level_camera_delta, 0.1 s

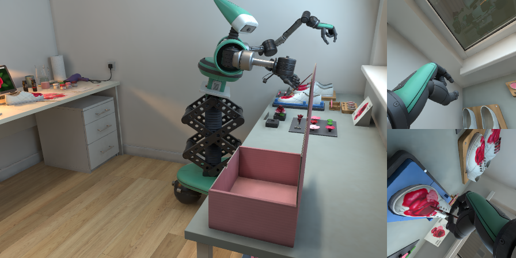R 626 422 1884, 39 42 -82, 74 38 55, 0, tips 17 35 107, 19 53 109, 6 44 66, -10 42 59, -21 40 54. L 859 154 2027, 35 94 -3, -93 35 11, 13, tips 15 -27 124, 15 -67 125, 6 -43 74, -10 -40 66, -21 -39 60. Base. Camera 519, -1 34 94, 100 2 0

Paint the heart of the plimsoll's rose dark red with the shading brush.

R506499498500500500500t501503499i501496498m500500500r500500500l500501499 L500500500500500500501t500500500i500500500m500500499r500500500l499500500 B500500500
